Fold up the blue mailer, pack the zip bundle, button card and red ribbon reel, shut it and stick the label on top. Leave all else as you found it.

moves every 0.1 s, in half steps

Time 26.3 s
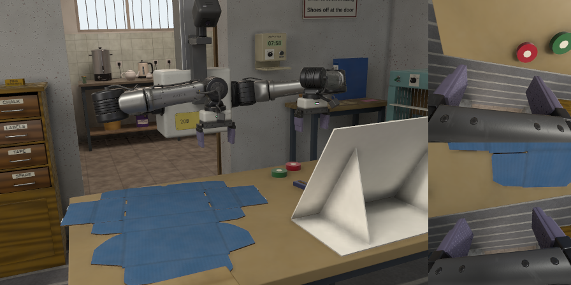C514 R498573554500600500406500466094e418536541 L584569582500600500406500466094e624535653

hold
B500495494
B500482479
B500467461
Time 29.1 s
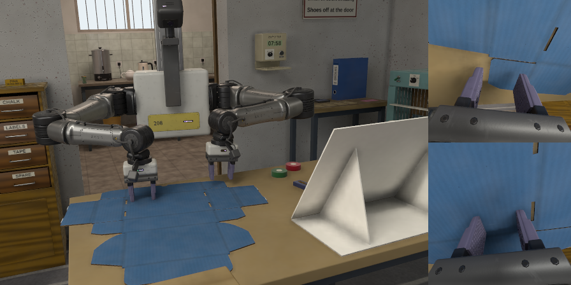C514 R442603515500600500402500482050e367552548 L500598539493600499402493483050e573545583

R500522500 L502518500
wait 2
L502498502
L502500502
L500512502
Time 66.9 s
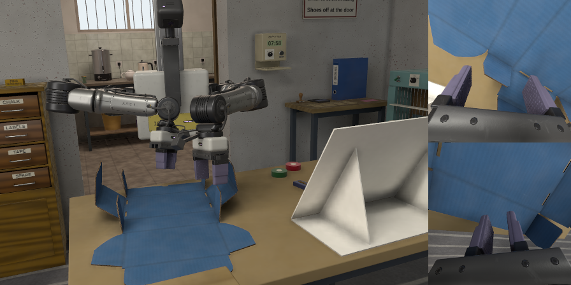C514 R459585533492595469440471426025e381529546 L494579482500599485454514588082e528534563

R553508583469414523500e558472497 L530510499504560485500
R565518581471422521500e583478497 L522518499502548490500
R581530580473428520500e605490498 L514530500501528494500
R591542579476434518500e622504503 L506540501500512498500
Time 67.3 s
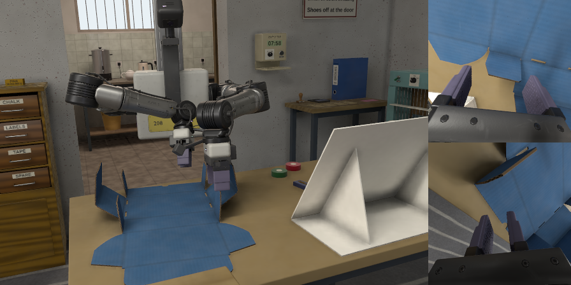C514 R474590550502585447493447415025e398524545 L498583481502599486483514598082e530536563

R579546554484450513500 L502550502
R556546524489466508500 L500550500
R530536495493484505500 L498540498
R512524484 L496526499
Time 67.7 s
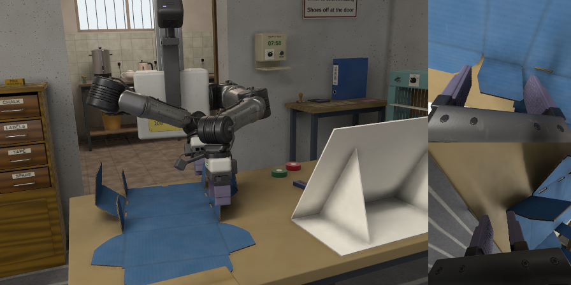C514 R484598555509581442514441421025e414528546 L498593482502599486483514598082e530542563

R502512486
R499504494502500498500 L500504500
hold
hold
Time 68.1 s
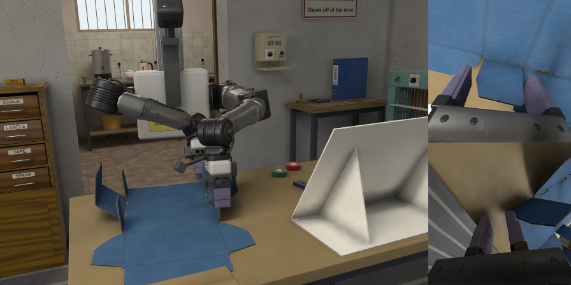C514 R484599553510581442514441420025e413529546 L498594482502599486483514598082e530543563

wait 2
R502500500 L500500498
hold
R502500498
hold
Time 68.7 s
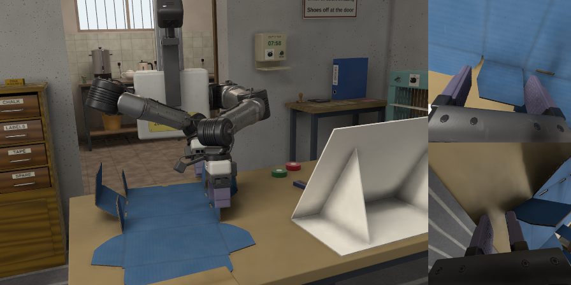C514 R485599553510581442514441420025e413529546 L498593481502599486483514598082e530543563

R500500500
hold
R499500496 L499500504
R500500484 L496500513
R501496478496500501500 L495494519
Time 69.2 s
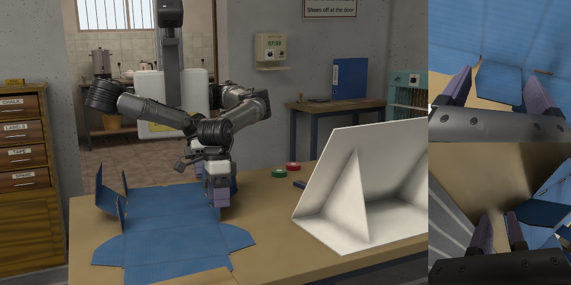C514 R485599552510581442514441420025e412529546 L498594483502599486483514598082e531542563

R503488481490500500500 L495488521
R505480479481500497500 L494482525e523480505
R504476471473500494500 L490478530502500500500e524474508
R502474463471500494500 L489478536504500499500
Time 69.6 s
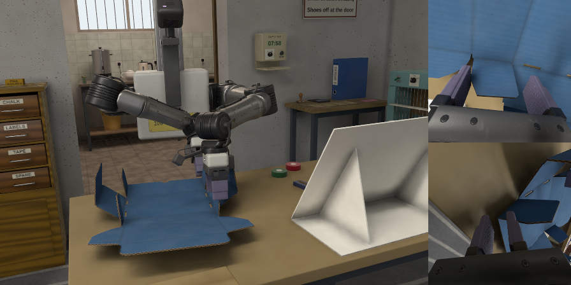C514 R485595548512573433513432428024e413527547 L497589487502599485483515597084e537538565

R503470453471500496500 L484478543506500501500
R502470445477502497500e497478505 L481482549510500502500
R501476441488502498500e488484502 L478486554514502502500
R499486452e482490499 L483494545514502502500
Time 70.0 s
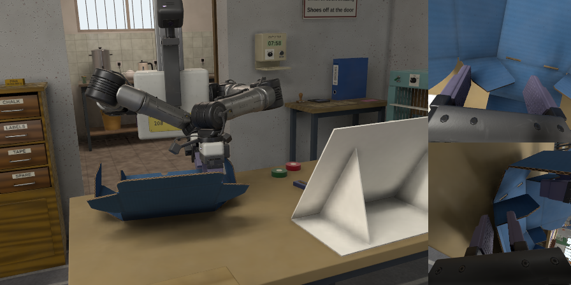C514 R487589538514562422510421439025e413522547 L494584495502599489483511598083e541534566

R498496472e490496500 L490502526
hold
L497506507506500501500
R498506498
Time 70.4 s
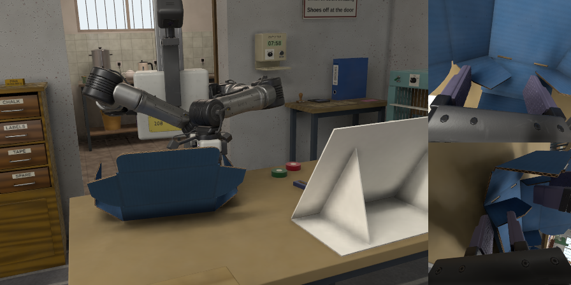C514 R486587535514561422510421440025e412521547 L493583498501600492483508598083e542534567

hold
R500504488510500502500 L498508510504500501478
R502502473525500504500 L495506519508500501500
R504502461535500507500 L494506523512500500500
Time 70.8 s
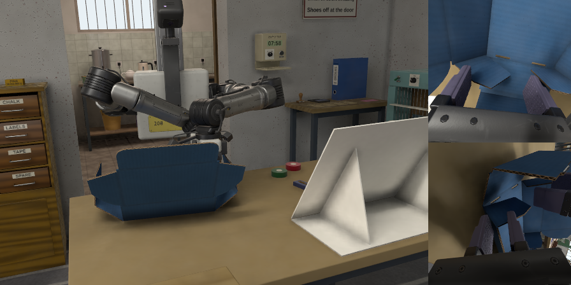C514 R487587533513567427511426434026e409521547 L492583499501600493483507598082e542534567

R504506463538500508500 L494508525512500502500
R502508473533500505500 L494512525510500502500
R500508486523500503500 L496514527
R499508494512500502500 L496516527
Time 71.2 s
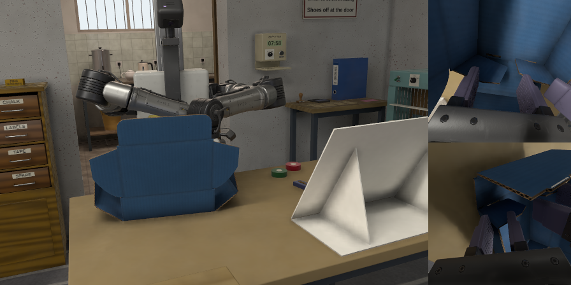C514 R488587527510582443514442420025e406523546 L492583503501600498483502599061e544534567

R500508498 L496516527
L495518521
L496520513
L499520508
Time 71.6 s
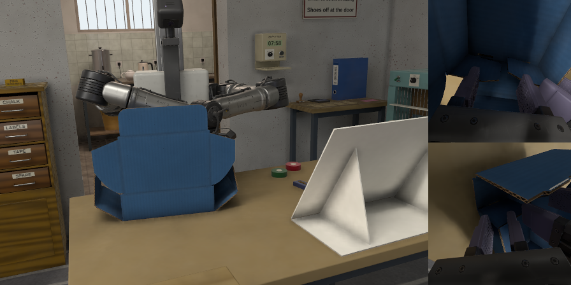C514 R488587526510583445514444419026e406523546 L491585507501600498483502598060e546534568

L501518504
hold
hold
R484494515506506497530
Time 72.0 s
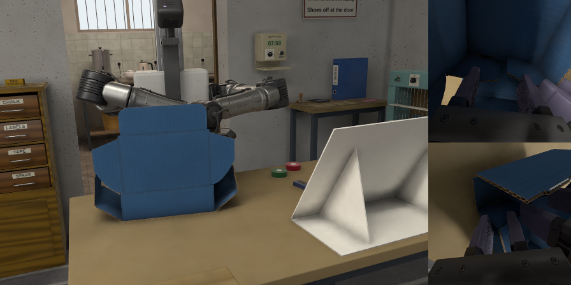C514 R488587526510583445514444419026e406523546 L491585507501600498483502599060e546534568

R466480532513512494500
R439464548522520486500e430476503
R413456554527528480500e400476507
R386470534534534474500e362498511
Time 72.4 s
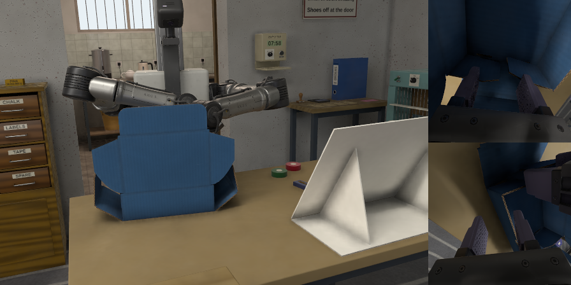C514 R476580535511588455497455411048e392519547 L491585507500600498483502599060e546534568

R368492508540538473500e337528519
R359504494544542471500e329542535
R359506490544542471500e332544552
R360506487542542471500e340546567
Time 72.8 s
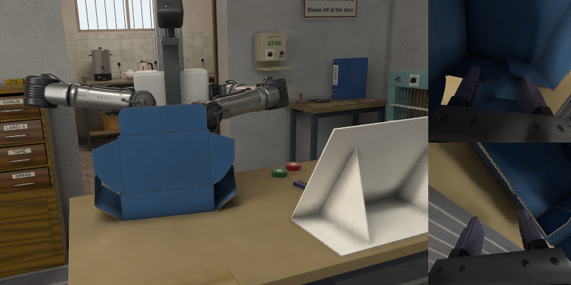C514 R448579534521595478464487408056e357526554 L491585508500600498483502599060e546535568

R360506487542542471500e354548579
R362506487542542471500e372548587
R364504485542542469500e389546592
R368506482542542471500e412538587
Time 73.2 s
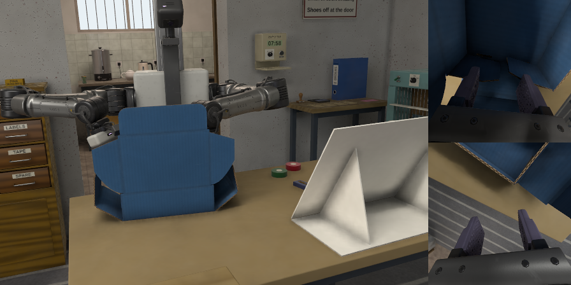C514 R419580531538592499439524425056e329536572 L491585508500600498483502599060e546534568

R377506477542540471500e431530578
R407508460538538474500
R442514438536536474500
R486522411533534477500
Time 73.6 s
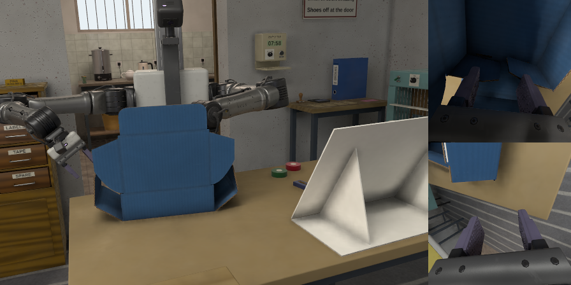C514 R398582522558581511430556456056e321542581 L491585508500600499483502598060e546534568

R520526392531530479500
R544528380529530479500e578522413
R555528384526528482500e588524415
R566518429515516490500e570518441
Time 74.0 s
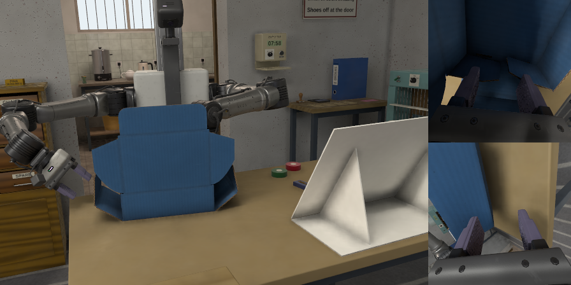C514 R405588499572568513433573485056e335547566 L491585508500600499483501599060e546534568

R576508482506506497500e545506463
R583502511e529494477
R584500517
R567488514499500504500
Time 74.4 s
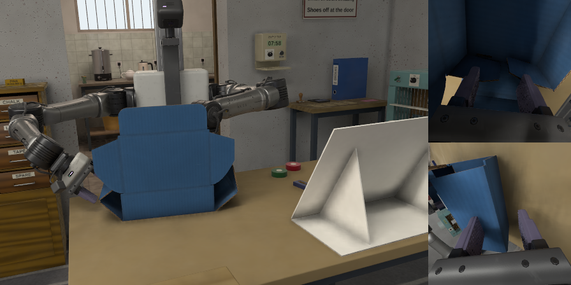C514 R421588497573567513434574489056e343547560 L491585507500600499483501599060e546535568

R550480510498500510500
R544480509495500523500
R546488509493498535500
R548494509492500542500
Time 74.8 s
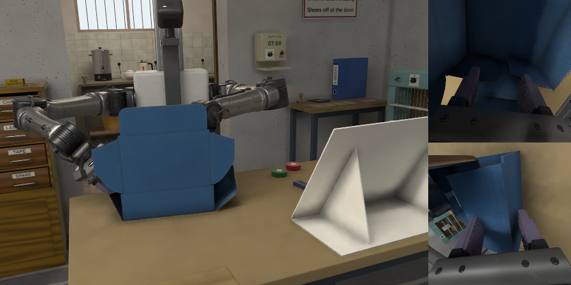C514 R432585499562578511423563487056e349540556 L491585507500600499483501599060e546535568

R544498509494500539500e557446475
R527500506496500525500e538460486
R510500502
hold
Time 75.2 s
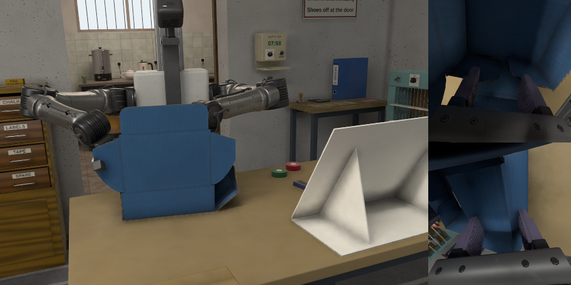C514 R438584500546589508413546485056e357532552 L491585507500600499483501598060e546534568

hold
hold
R498506502499500506476
R496512503498500514500
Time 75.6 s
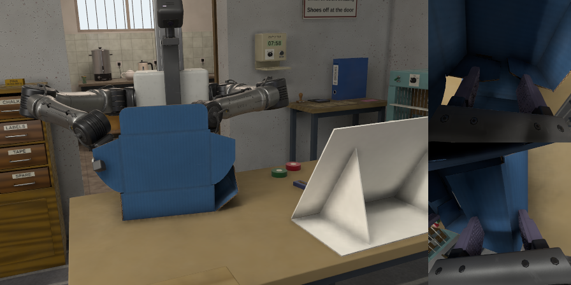C514 R437585500544589507412545485056e358532552 L491585507500600499483501598060e546534568

R492516501496500525500
R488522502495500533500
R490526502494500537500
R494530501494500539500
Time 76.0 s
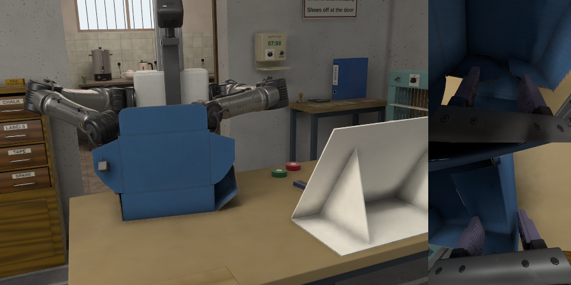C514 R436589500524597504404524484049e364528551 L491585507500600499483501598060e546535568

R498532500496500537500
R500534502495500533500e549486488
R501534504495500521500e535494491
R501528504498500510500e517502495
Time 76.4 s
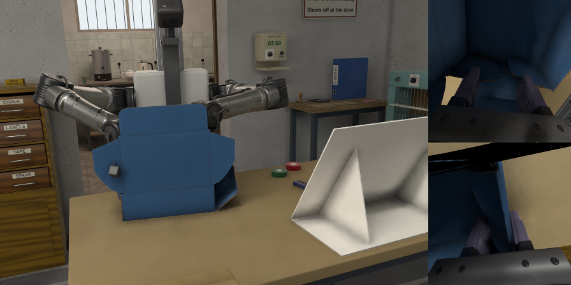C514 R435594499501600500401501483033e373525548 L491585507500600499483501598060e546534568

R501520504e506508497
Re504504497
R501508504
hold
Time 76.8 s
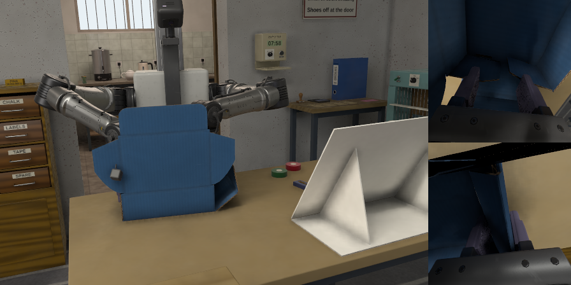C514 R435596500500600500402499483033e374525548 L491585507500600499483501598060e546534568

R501506504502500498490
R498508502502500498490
R494508503500500500490
R490508502
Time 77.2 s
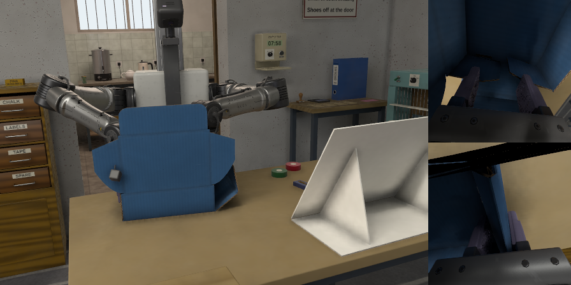C514 R435597499500600499402499483028e374525548 L491585507500600499483501598060e546534568

R488508502502500498490
R488508502502500498490
R490510502500500500490
R492512501500500500490
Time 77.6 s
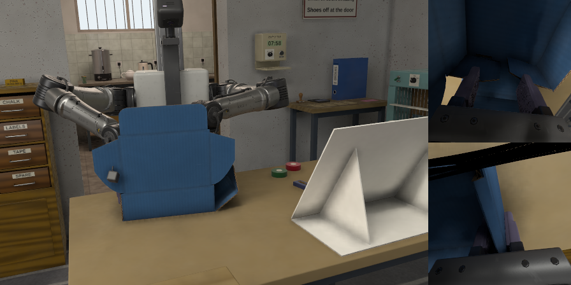C514 R433597499500600499402500483016e372526548 L491585507500600499483501599060e546534568

R496516503502500500491
R498526502
R501536504
R501542504500500498496
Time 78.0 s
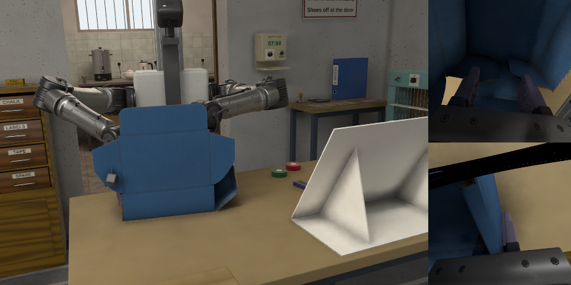C514 R433599499499600500401499483011e372527548 L491585507500600499483501598060e546534568

R501544506
R503544506
R503544506
hold
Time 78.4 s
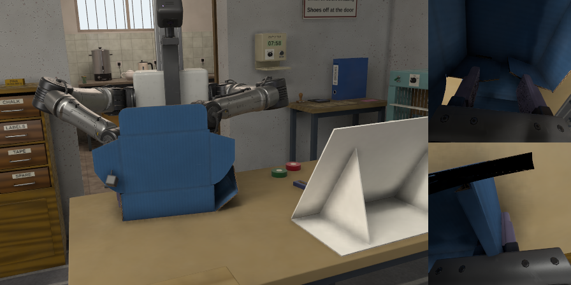C514 R432600499499600500401499483010e372528548 L490585507500600498483502598060e546534568

hold
R503524506 L505496507505496503496
R503514506 L507468509507490507500e505480505
R503510506 L510422511510482511500
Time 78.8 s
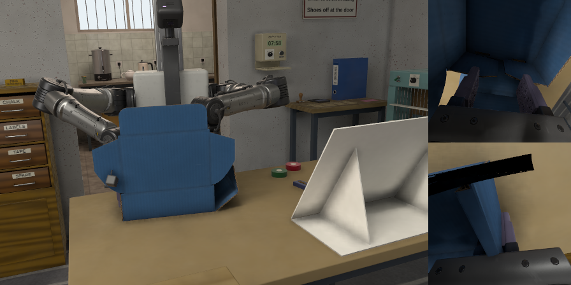C514 R432600499499600500401499483009e372528548 L491581508497600502478498597060e547533569

L516390512510474513500
L543404518515460520500
L574436521520448527500
L603466522526436534500e590506547
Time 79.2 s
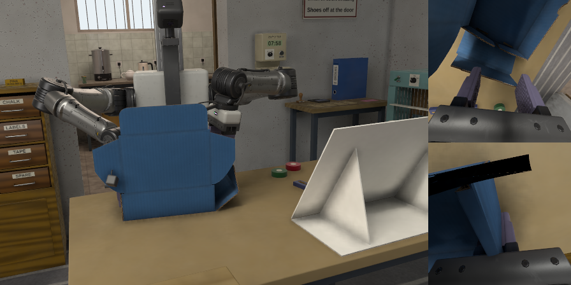C514 R433600499500600500402500483009e372528548 L502562511479597509450481585056e555527573

L615484523526428538500
L610504519528424538500
L588526517528426538500
L542562510528426538500
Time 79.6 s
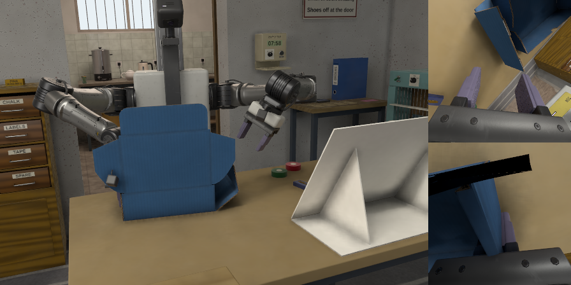C514 R433600499500600500402500483009e372528548 L523565515447585507424449541056e575534586

L505596503528426538500e551566545
Re496506501 L479618497528426538500e538572537
Re502498500 L469618495526430536500e527572530
L448578494516456524500
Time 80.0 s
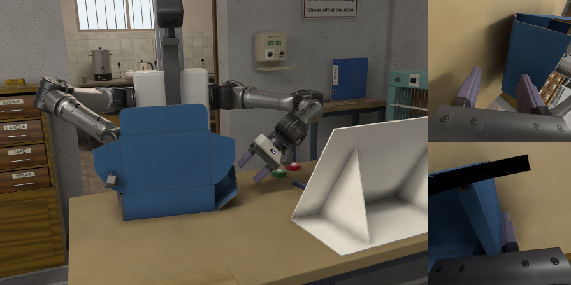C514 R433600499500600500402500483009e372528548 L518588514427568489433427491056e583549594

L432530490
L419502486
L419500488500500498500
L434488492501500496500e466480465
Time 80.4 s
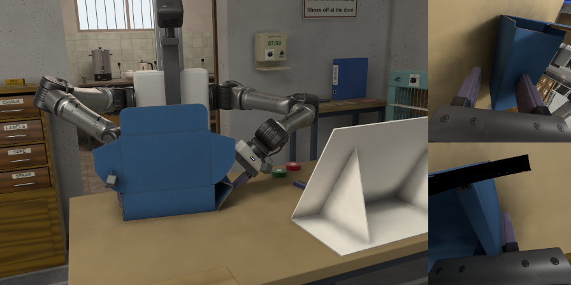C514 R433600499500600500402500483009e373527548 L502588511427567487434426488056e578551588

L451478496502500490500
L457478495503500477500
L454486493505500465500
L450494494506500459500
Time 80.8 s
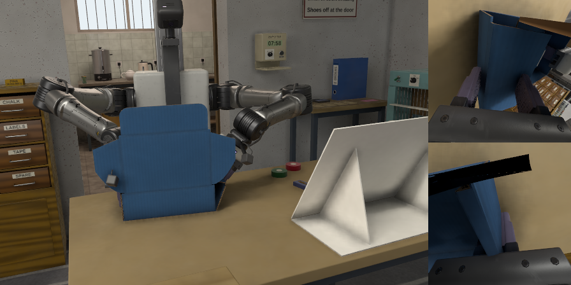C514 R433600499500600500402500483009e373527548 L492584509441580490421440486056e570542581

L455500495506500461500
L473502496504500475500
L490500500502500490500
L500500502
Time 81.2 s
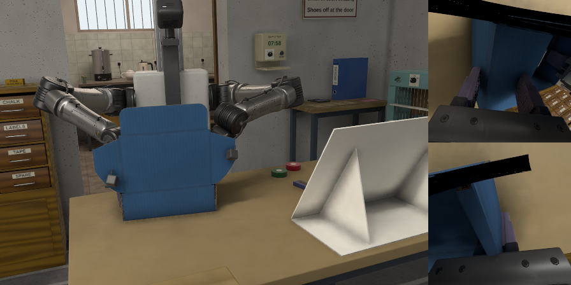C514 R433600499500600500402500483009e373527548 L487584508454589492413453485056e560535575

R501510504500500500500
hold
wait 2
L501502504
L499502504
